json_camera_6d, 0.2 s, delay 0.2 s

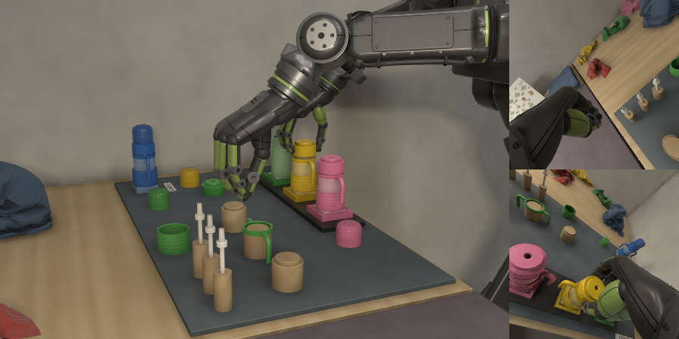R 112 -52 1354, 0 95 30, -97 7 -22, 48, tips 16 15 125, 21 78 126, 4 78 126, -13 70 122, -27 72 110. L -15 25 819, 0 96 29, 98 -5 18, 0, tips 15 -41 124, 22 -51 126, 4 -50 125, -12 -51 121, -28 -53 110. Base. Camera 470, -1 -96 -28
{"right": {"position": [0.112, -0.052, 1.354], "rotation": [0.232, 0.292, -0.928, -0.973, 0.068, -0.222], "gripper": 0.048, "thumb": [0.016, 0.015, 0.125], "index": [0.021, 0.078, 0.126], "middle": [0.004, 0.078, 0.126], "ring": [-0.013, 0.070, 0.122], "little": [-0.027, 0.072, 0.110]}, "left": {"position": [-0.015, 0.025, 0.819], "rotation": [-0.185, -0.283, 0.941, 0.983, -0.055, 0.177], "gripper": 0.000, "thumb": [0.015, -0.041, 0.124], "index": [0.022, -0.051, 0.126], "middle": [0.004, -0.050, 0.125], "ring": [-0.012, -0.051, 0.121], "little": [-0.028, -0.053, 0.110]}, "base": [0.000, 0.000, 0.000]}

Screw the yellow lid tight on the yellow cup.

{"right": {"position": [0.112, -0.049, 1.354], "rotation": [0.528, 0.256, -0.810, -0.849, 0.161, -0.503], "gripper": 0.070, "thumb": [0.016, 0.003, 0.125], "index": [0.022, 0.088, 0.126], "middle": [0.004, 0.089, 0.126], "ring": [-0.013, 0.086, 0.122], "little": [-0.027, 0.089, 0.110]}, "left": {"position": [-0.016, 0.026, 0.819], "rotation": [-0.185, -0.283, 0.941, 0.983, -0.056, 0.176], "gripper": 0.000, "thumb": [0.015, -0.045, 0.123], "index": [0.021, -0.048, 0.125], "middle": [0.004, -0.050, 0.125], "ring": [-0.012, -0.051, 0.122], "little": [-0.028, -0.053, 0.110]}, "base": [0.000, 0.000, 0.000]}
